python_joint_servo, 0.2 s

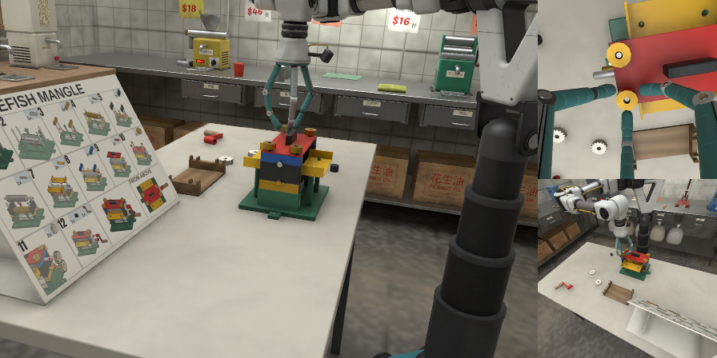R joints 69 69 -72 117 -98 92 -149, 401 -271 154, 0 0 -100, 96 27 0, 34, tips 0 -23 199, 20 12 200, -20 11 200. Torso joints 456. Base. Camera 823 756 413, -33 -88 -34, -94 33 6
arm.servo_j([1.197, 1.196, -1.256, 2.039, -1.712, 1.601, -2.600])
arm.gripper.move(0.034)
arm.move_thumb(0.000, -0.023, 0.199)
arm.move_index(0.020, 0.012, 0.200)
arm.move_middle(-0.020, 0.011, 0.200)
torso.move(0.456)
base.move(0.000, 0.000, 0.000)

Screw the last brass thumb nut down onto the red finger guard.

arm.servo_j([1.195, 1.197, -1.255, 2.041, -1.711, 1.600, -2.582])
arm.gripper.move(0.030)
arm.move_thumb(0.000, -0.021, 0.200)
arm.move_index(0.017, 0.010, 0.200)
arm.move_middle(-0.017, 0.010, 0.200)
